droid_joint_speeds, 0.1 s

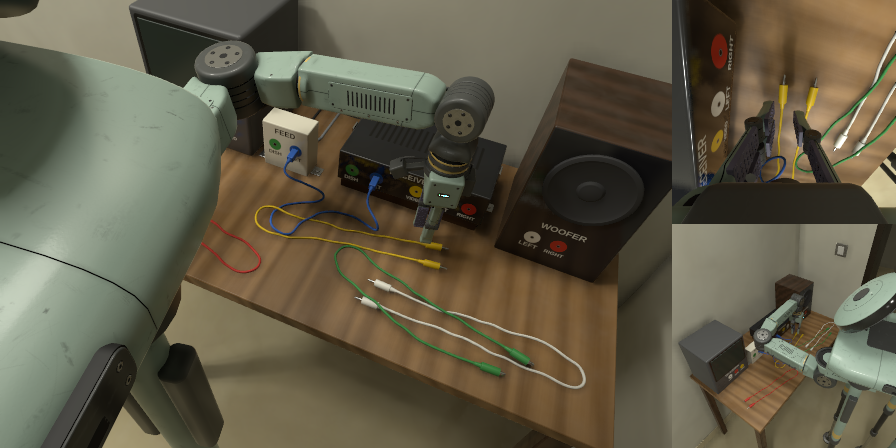R joints 0 96 81 103 82 97 163, 530 -389 836, 0 0 -100, -100 -4 0, 24. Torso joints 569. Base. Camera -38 -296 1447, 66 8 -75, 19 -98 6

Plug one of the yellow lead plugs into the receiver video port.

[0.05, -0.10, 0.14, -0.05, 0.14, -0.11, 0.09, 0.80, 0.000, 0.000, 0.000, 0.00]
